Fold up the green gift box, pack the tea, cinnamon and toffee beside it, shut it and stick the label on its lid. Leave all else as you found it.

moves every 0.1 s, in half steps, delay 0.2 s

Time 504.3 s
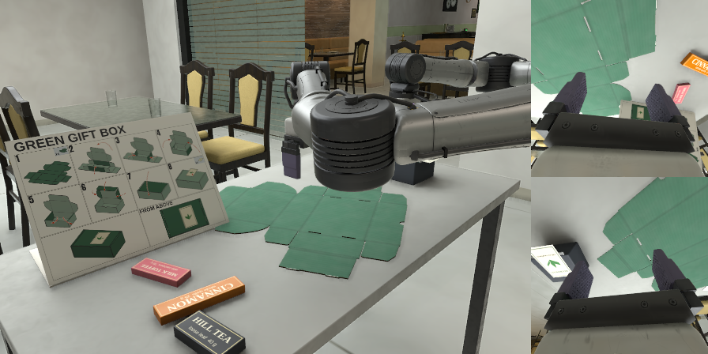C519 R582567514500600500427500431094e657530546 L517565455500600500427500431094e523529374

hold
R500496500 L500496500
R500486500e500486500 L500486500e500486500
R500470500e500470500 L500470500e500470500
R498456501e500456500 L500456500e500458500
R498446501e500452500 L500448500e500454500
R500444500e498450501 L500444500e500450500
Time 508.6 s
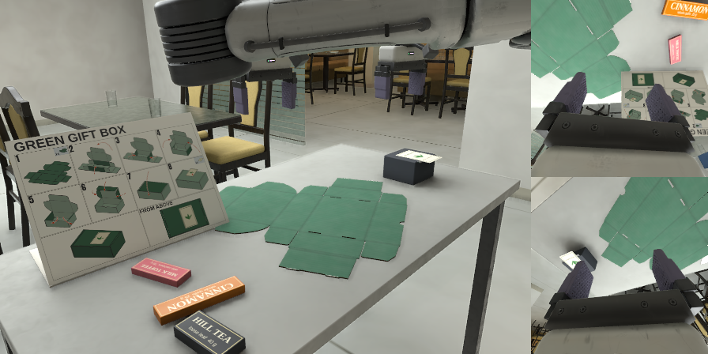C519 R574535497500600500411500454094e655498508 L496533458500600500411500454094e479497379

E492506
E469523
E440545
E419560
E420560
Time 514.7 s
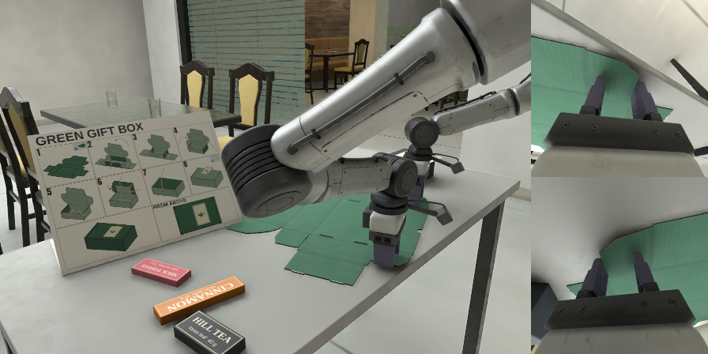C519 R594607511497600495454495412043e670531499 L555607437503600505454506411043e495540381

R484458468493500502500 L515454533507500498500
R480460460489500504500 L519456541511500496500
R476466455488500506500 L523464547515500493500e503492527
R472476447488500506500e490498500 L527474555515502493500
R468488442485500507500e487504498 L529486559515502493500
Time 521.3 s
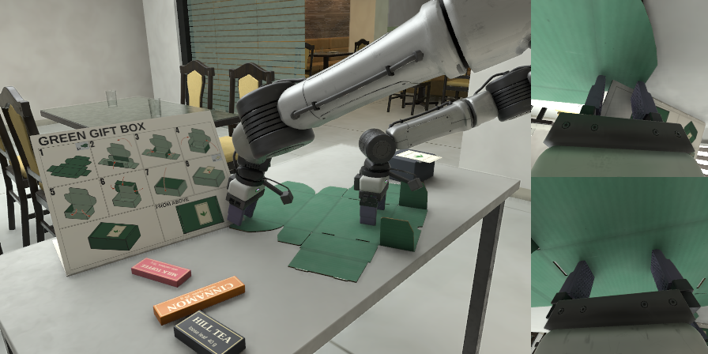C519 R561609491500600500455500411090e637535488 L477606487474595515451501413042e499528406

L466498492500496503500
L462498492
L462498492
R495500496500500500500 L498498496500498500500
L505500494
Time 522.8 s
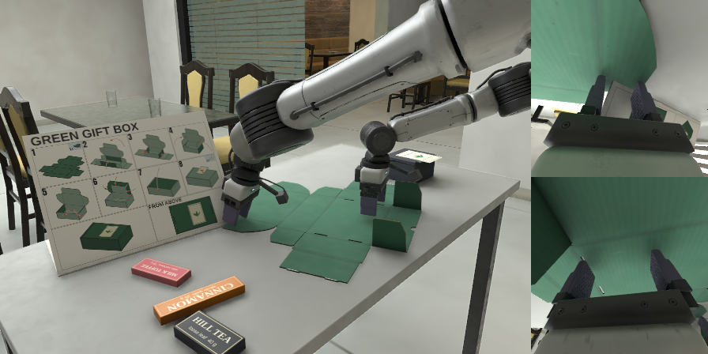C519 R564605499500600500454500411084e641533491 L474606487473595515453500412042e499529406

R563502519500500500460e559494524
R569504487500500500467
R568504468
R558504468
R533502482
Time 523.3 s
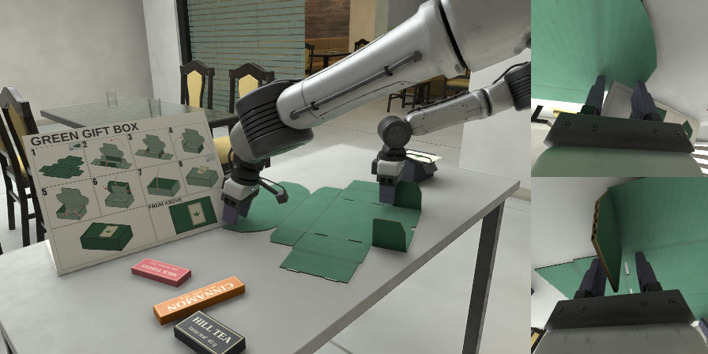C519 R578605508499600500455500411043e654531497 L474606487473595514453500412042e499529407

R510500493
hold
hold
R498500499498500499494
R497500498
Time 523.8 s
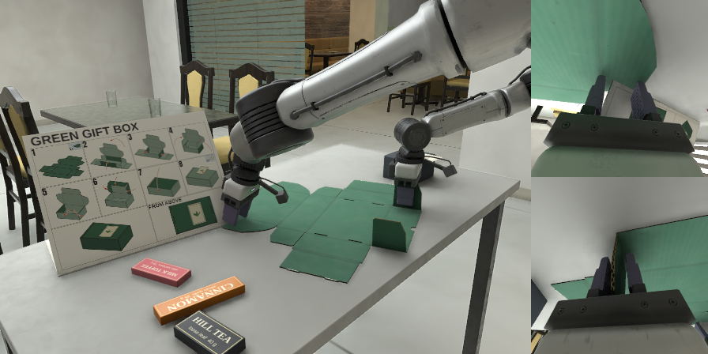C519 R586606503500600500454500411022e663532498 L474606487473595514453500411042e499529407

R497500498
hold
R501500498500500500494
hold
R500500500500500500497
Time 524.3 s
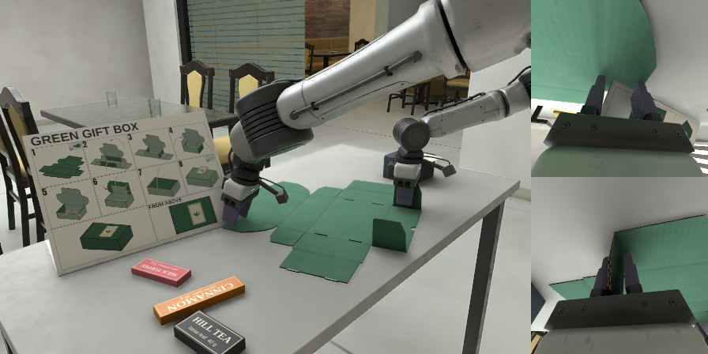C519 R585606503500600499454500411016e662532498 L474606487473595514453500411042e499529407

hold
R500500500500500500497
hold
hold
L496500499
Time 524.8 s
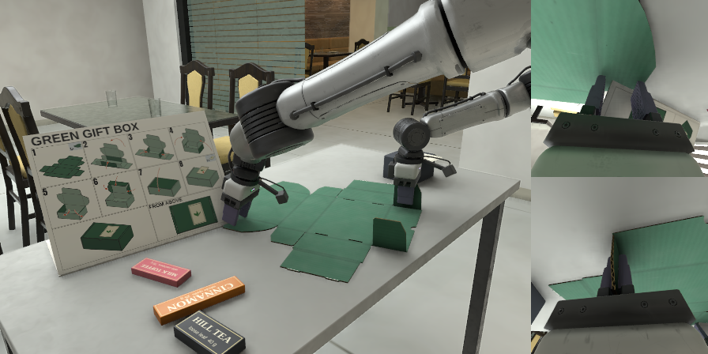C519 R585606503500600499455500411003e662532498 L474606487473595514453500411042e499529407

L490500497
L484500498
L480500497
L478500496
L476500495
hold
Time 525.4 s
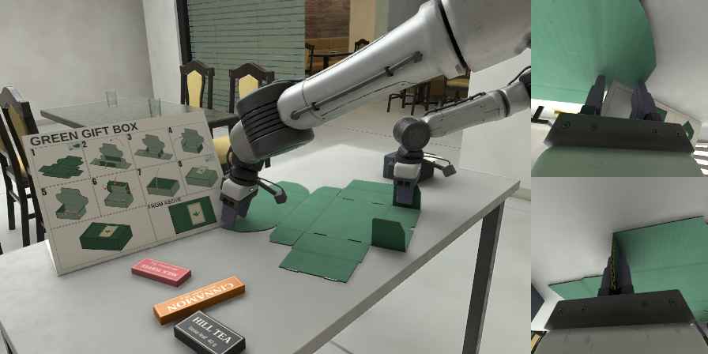C519 R585605503499600499455499411002e662532498 L473606487474595515453501412043e499529407

L479500495
R510504503501500496500
hold
hold
L475500494
L469500492
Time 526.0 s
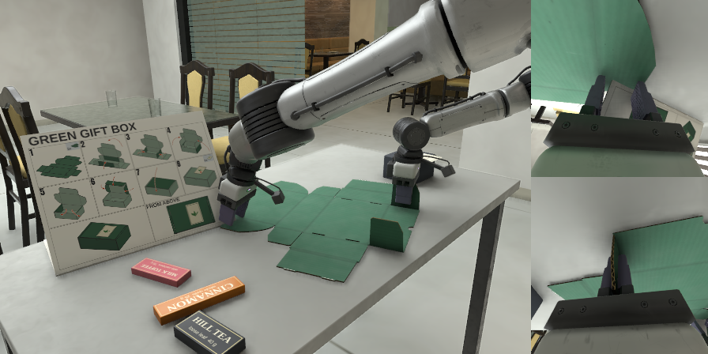C519 R584605502498600499455498411002e662532498 L472606487474595515451501413043e499529407

L462500492
L460500490
L463500490
hold
hold
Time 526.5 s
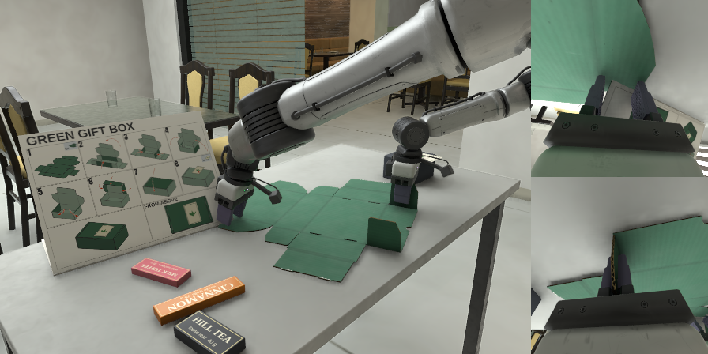C519 R583605502496600499455497411002e662532498 L470606487475595516450501413043e500529407

R513508502 L483500493
R504508501 L497494500499490504500
L507466515503492510500
R504502501 L512430534508496516500
L506406552512498521500e484456511
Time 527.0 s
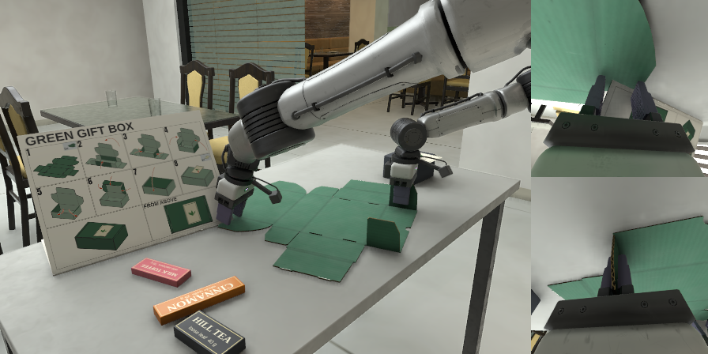C519 R582606502499600499454499411002e660532498 L470605487472595515452500412042e500529407

L492400558514500525500e490454520
L483398560514500525500e495456524
L483406557512502524500e501464526
L479444549511502518500e510478530
L476484537506500512500
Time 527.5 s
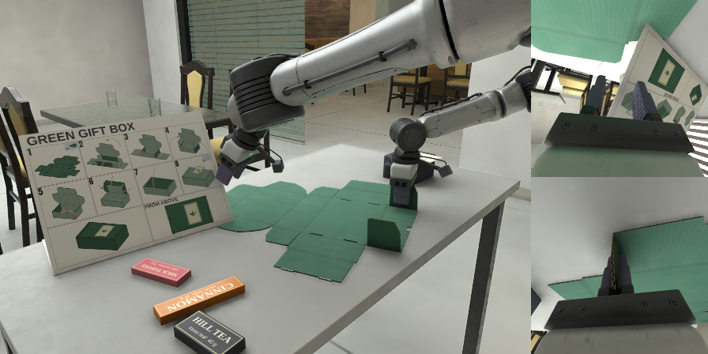C519 R583606502500600500455499411002e660532498 L469581501454585525452501412042e497519410

L480512520
L489514512502500501500
R507500500 L491518506
R513500499 L489522504
R514502501 L490524503
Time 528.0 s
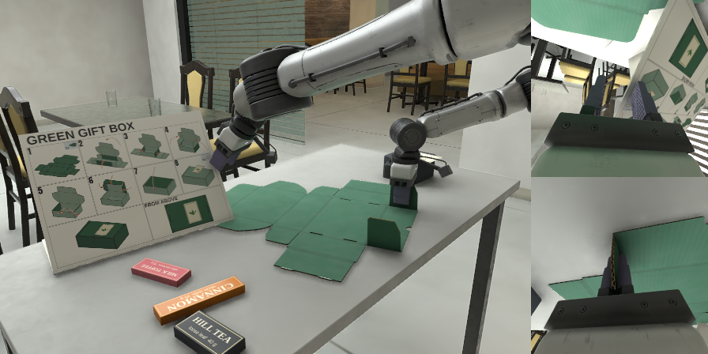C519 R583606502500600500454500411002e660532498 L465576508447580528453500412043e500516417

hold
hold
R514502501
hold
L494528498
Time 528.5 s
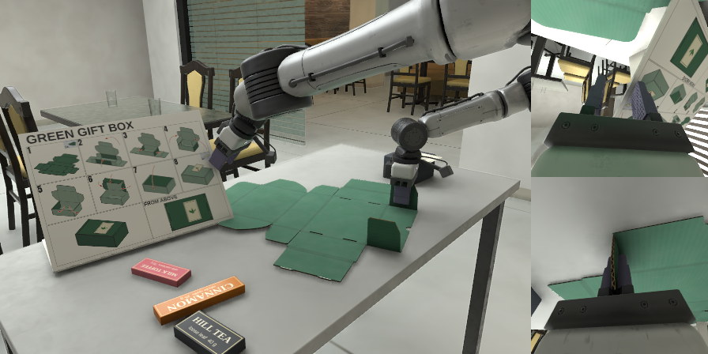C519 R583605502498600500454499411002e661532498 L464576508446579528453500412043e501516418

L495534494499504494500
L496540489
R519502504 L495546486
R522504504 L492548487
R525504503
L491546488
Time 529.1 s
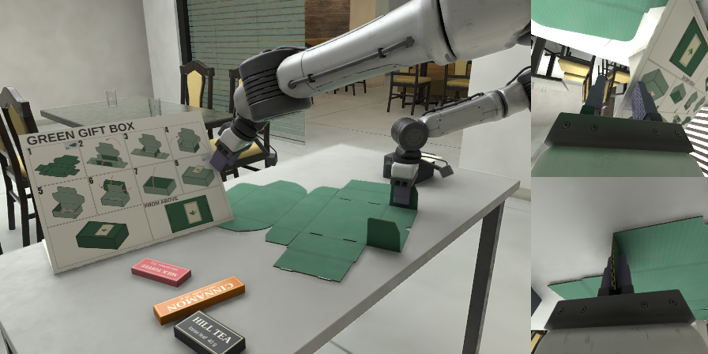C519 R583605502498600499454498411002e662532498 L465577508445578529453500412042e500517417

hold
hold
R526504492502502491500
R529504481502504491500
R530506473500506493500
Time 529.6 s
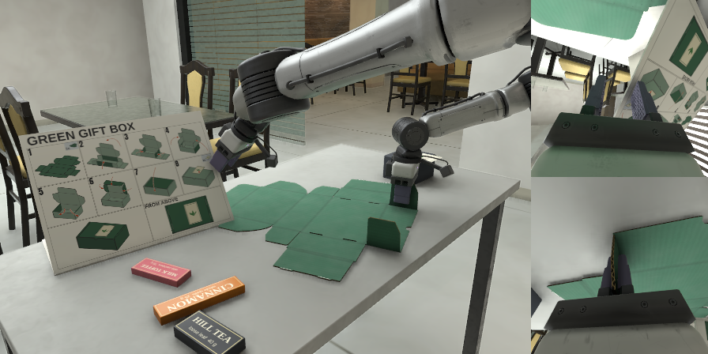C519 R583605502496600499454498411002e663532498 L465577508444578529453499412042e500518416

R532510467499506492500
R535510466497508490500
R538512466496508489500e509502502
R542512466497508488500
R545512469497506488500
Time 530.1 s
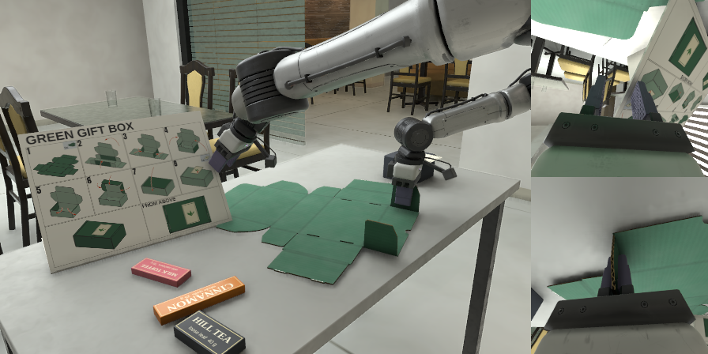C519 R582604498495600501451499413002e664533498 L464577507444578529453499412042e500518416

R546514474
R547514483496504485500
hold
hold
hold
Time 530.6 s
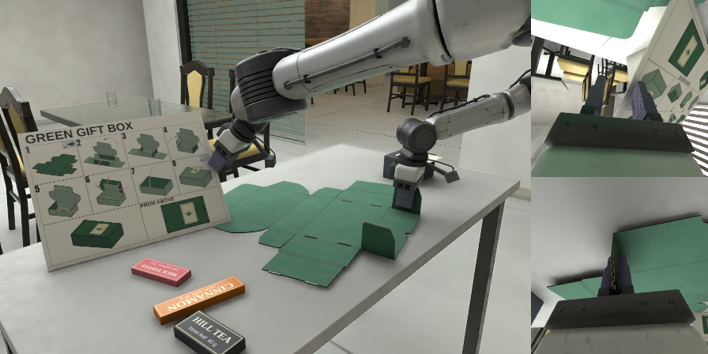C519 R582604493493600501448498415002e665534498 L464577507444578529453499412042e500518416

hold
hold
hold
R548514496
hold
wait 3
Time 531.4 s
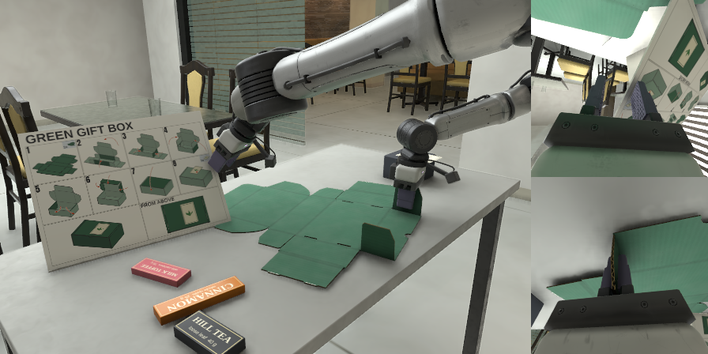C519 R582604493493600500448497415002e665534497 L464577507444578529453499412042e500518416

hold
hold
hold
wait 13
R533512499 L499532492
R520512500 L499520494
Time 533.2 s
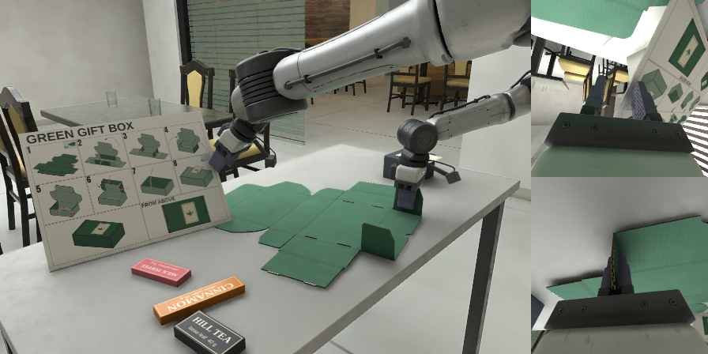C519 R582604492494600500447497415002e665534497 L464577507445578529453499412042e500518416

R513510499 L502510494
R506506499 L505506489
R504504501 L516526467497502488500
L527552443492502484500
L527574433487504478500e482522457
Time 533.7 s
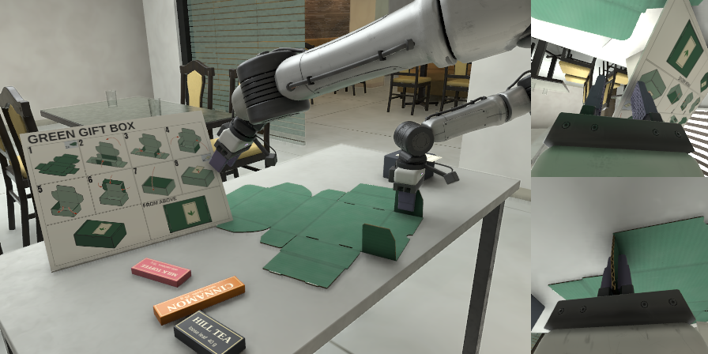C519 R583606492500600500447500415002e661534497 L465577506447580529452500412042e499517415

L523586438485506474500e492524467
L520588443484506471500e501528476
L515586446485504474500e507532483
L500570466490502480500
L487552491
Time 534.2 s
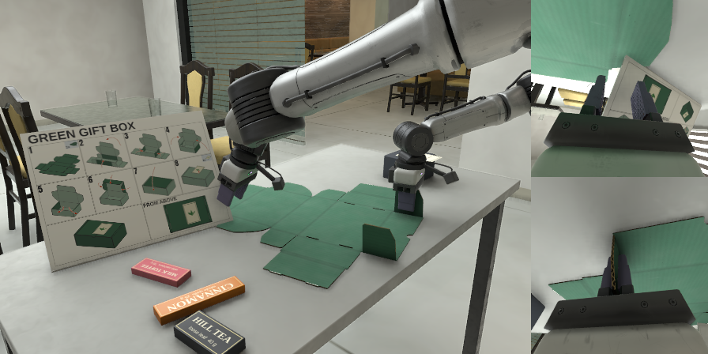C519 R583606492500600500447500415002e660534497 L471597490467592520449500414042e496523406

R506502499 L477528501498500496500
R513502499 L477512498
R520504500 L473504493
R527506500 L464504488
R533508502 L458506486
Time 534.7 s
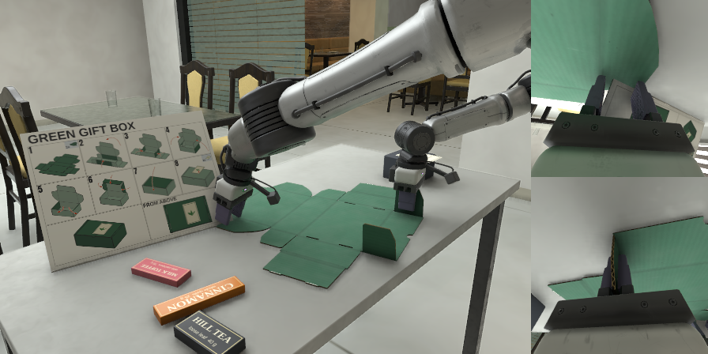C519 R583605492498600500447499415002e661534497 L469606488474595517448501415042e500528408

R538510503 L452506484
R539512501 L450506483
hold
R538514503
hold
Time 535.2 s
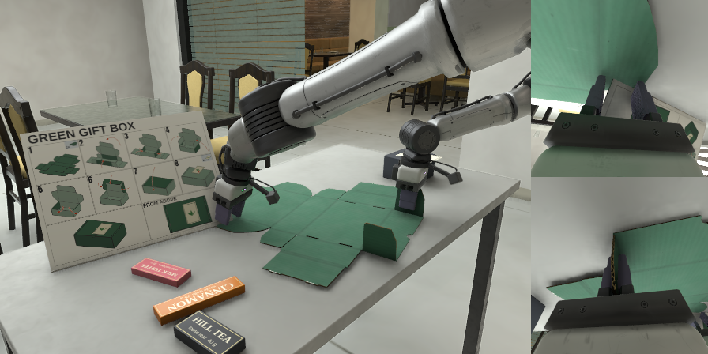C519 R583605492493600500447496415002e665534497 L469606488476596516447501415042e500528408

hold
hold
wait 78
R538514508
R538514513502500484500
R537512517502502484500 L450506483
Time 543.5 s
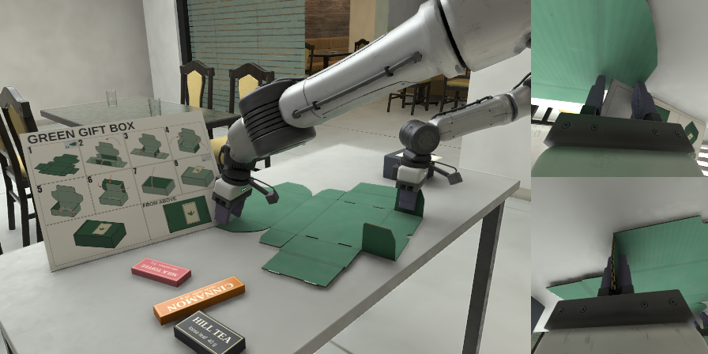C519 R583605492492600499447495416002e665535497 L469606488476596516447501415042e500528408

R535512520
R535512523503504482500 L450506480
R535512520
R537510517503506482500
hold
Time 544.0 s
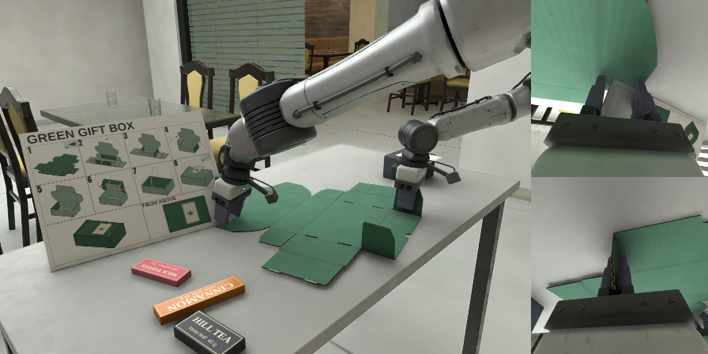C519 R583605494492600498447494415002e664535497 L469606489476596516447501415042e501528409

R538512513
hold
hold
hold
hold
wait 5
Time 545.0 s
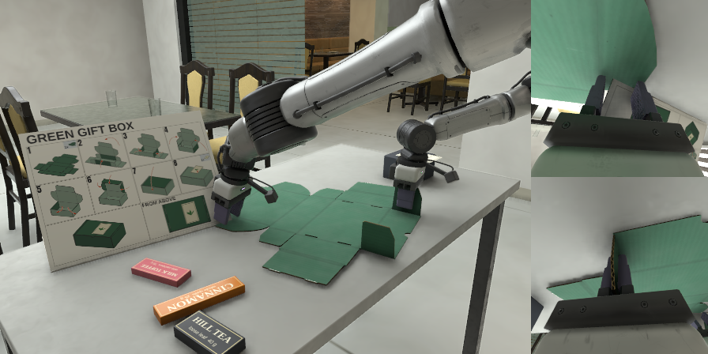C519 R582605495493600498447495415002e664534497 L469606489476596516447501415042e501528409

hold
hold
hold
hold
hold
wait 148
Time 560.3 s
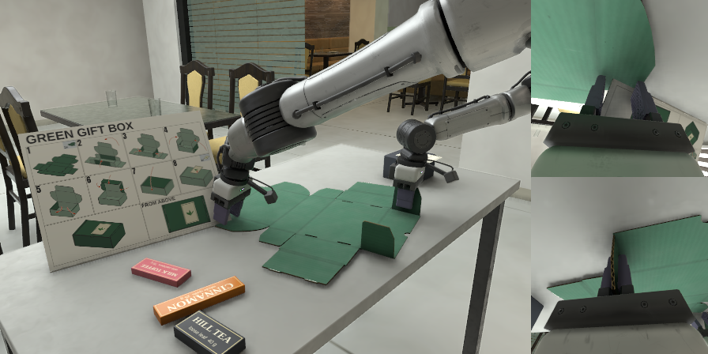C519 R582605495493600499448495415002e664534497 L468606488476596517447501415042e500528409

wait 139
R539512514
R540512517 L455506480
R541512522 L454506478
R541510525505506484500
R541510528
R543512526503506482500
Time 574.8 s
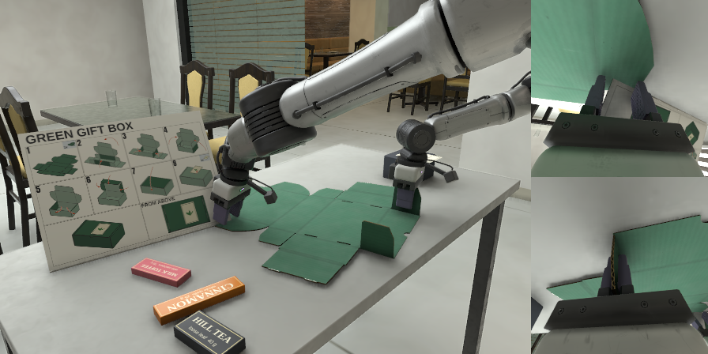C519 R582605495492600498448494415002e664534497 L468606488476596517447501415043e501528409

L455506474
hold
R543512516506508482500
hold
hold
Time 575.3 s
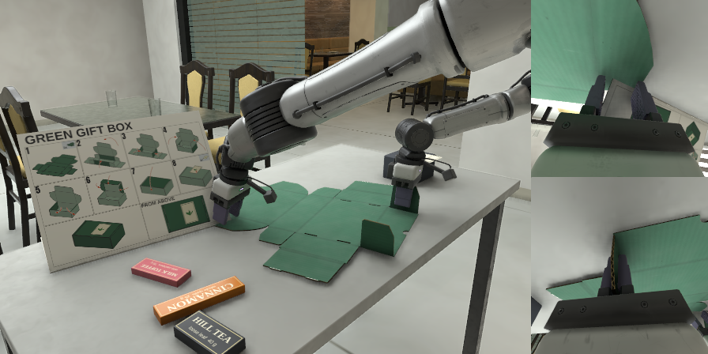C519 R582605497492600497449493414002e664534497 L468606489476596517447502415043e501528409

hold
hold
hold
hold
hold
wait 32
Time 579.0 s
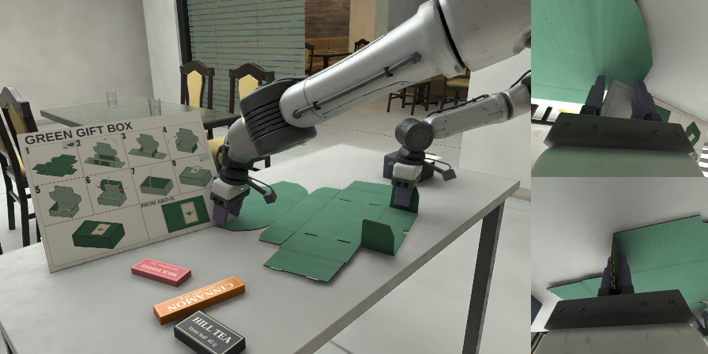C519 R582605498492600498449494414002e664534497 L468606488476596517447502415043e501528409

hold
hold
hold
hold
hold
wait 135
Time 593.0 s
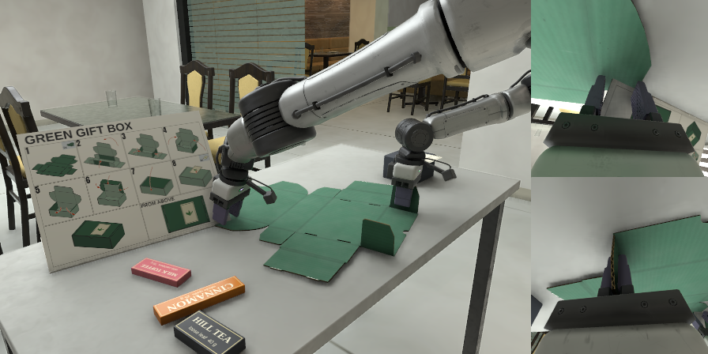C519 R582605498492600498449495414002e664534497 L468606488476596517446502416043e500528409

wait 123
R543512516
R543512519
R543512522503506482500 L455506477
R544512525
R544512528 L453506476
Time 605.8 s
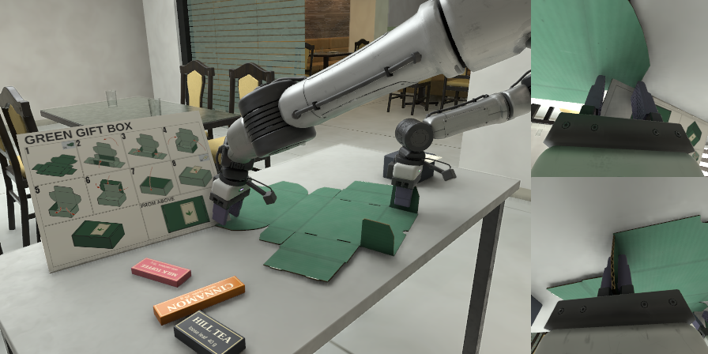C519 R582605498492600498449494414002e664534497 L468606488476596517446502416043e500528409

R544512525
R545512523
hold
hold
hold
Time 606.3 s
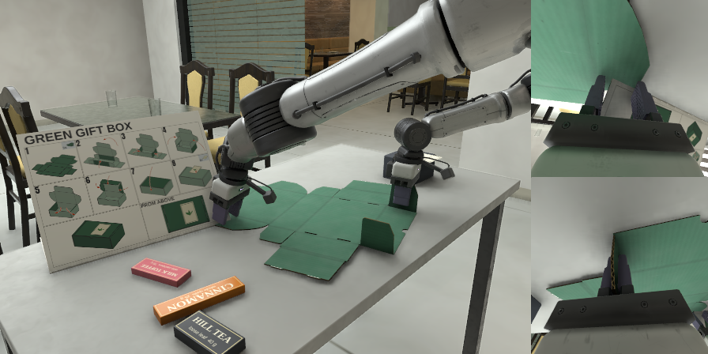C519 R582605500492600497450494414002e663534497 L468606489476596517446502416043e501528409

hold
hold
hold
hold
hold
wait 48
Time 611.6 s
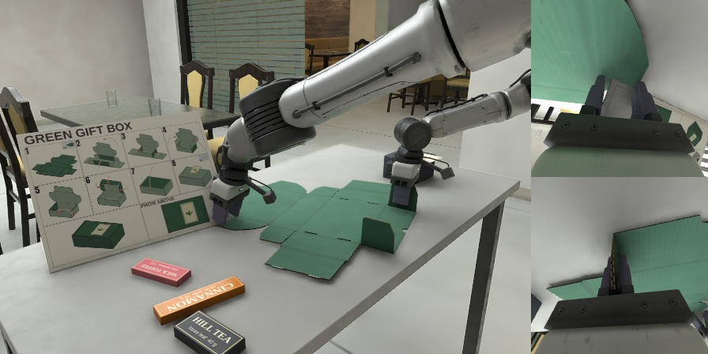C519 R582605500492600498450494413002e663533497 L468606488476596517446502416043e500528409

hold
hold
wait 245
R544512518
R545512520
R544512525505508484500 L453506476
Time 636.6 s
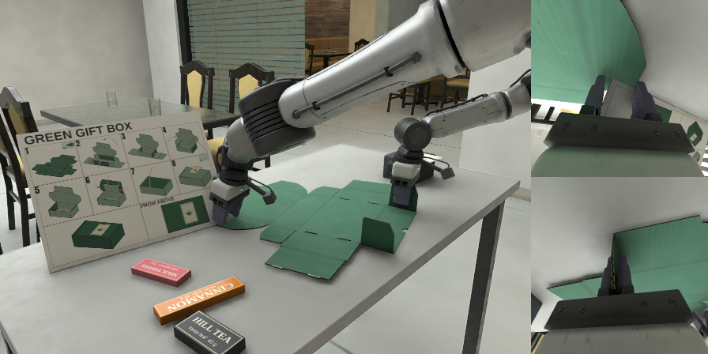C519 R582605500492600498450494413002e663533497 L468606488476595518445502416043e500528408

R544512528506506482500
R545512530 L452508474
R547512527
R547512524
hold
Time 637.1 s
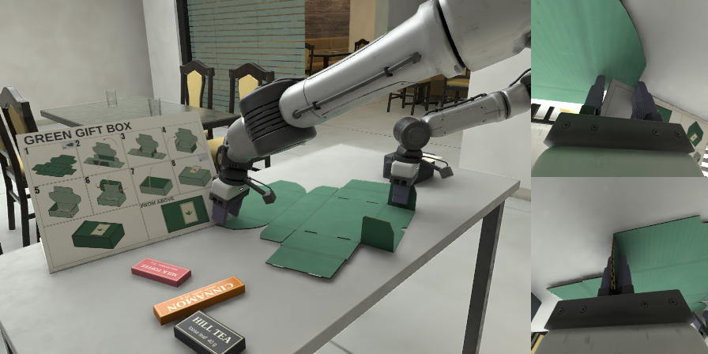C519 R582605502492600498451494413002e663533498 L468606489476595518446502416043e501528409

hold
hold
hold
hold
hold
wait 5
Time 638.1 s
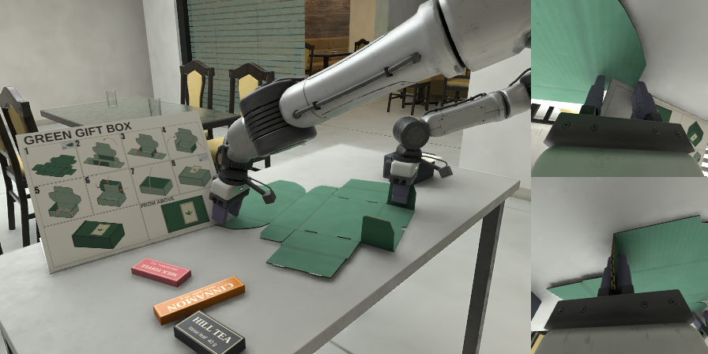C519 R582605503492600498452494413002e663533498 L467606489476596517446502416043e501528409

hold
hold
hold
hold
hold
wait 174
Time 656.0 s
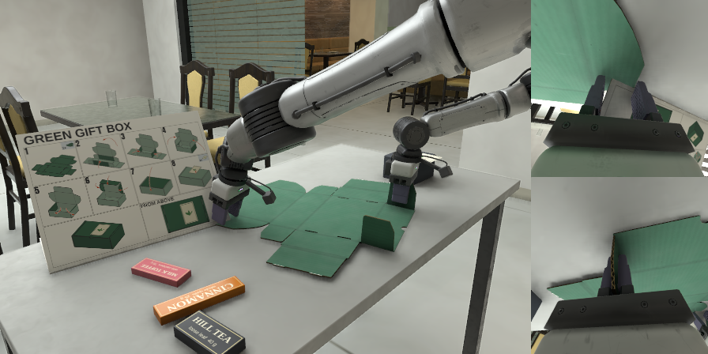C519 R582605503492600498452494413002e663533498 L467606488476595518445502416043e500528409

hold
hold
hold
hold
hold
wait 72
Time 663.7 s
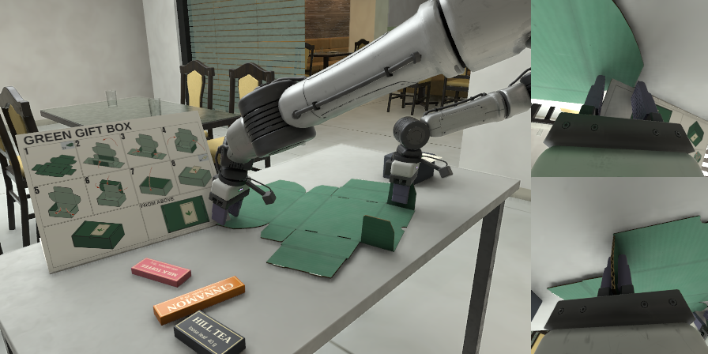C519 R582605503492600498452494413002e663533498 L467606488476595518445502416043e500528409

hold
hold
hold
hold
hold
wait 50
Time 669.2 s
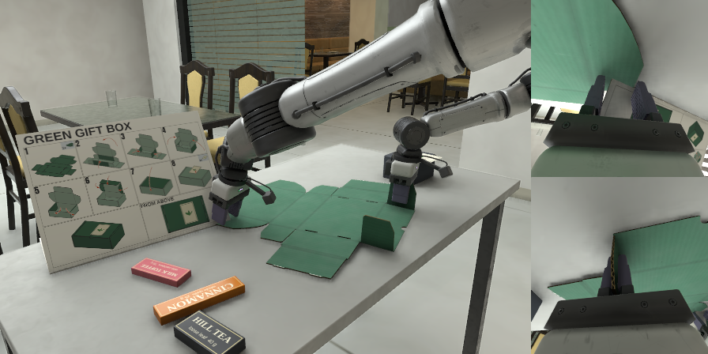C519 R582605503492600498452494413002e663533498 L467606488476595518445502416043e500528409

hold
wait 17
R546512519
R546512522503508482500
R545512526 L451508472
R544512528
